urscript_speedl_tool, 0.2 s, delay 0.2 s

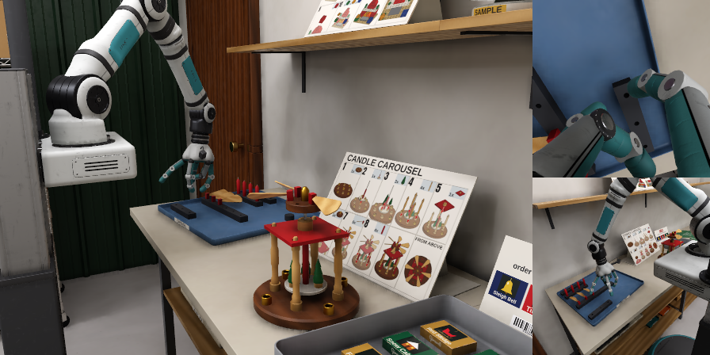R -246 388 1598, -12 98 -14, -77 0 64, 158, tips 0 28 99, 21 -6 147, 69 94 130, -69 95 129, -21 -7 147. Base. Camera 506, -1 22 98, 100 2 0

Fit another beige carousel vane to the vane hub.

speedl(in_tool([-0.136, -0.019, -0.014, -0.09, 0.02, -1.35]), a=5)
rq_move(0)
set_thumb([0.000, 0.000, 0.000])
set_index([0.000, 0.000, 0.000])
set_middle([0.000, 0.000, 0.000])
set_ring([0.000, 0.000, 0.000])
set_little([0.000, 0.000, 0.000])
set_base([0.000, 0.000, 0.00])
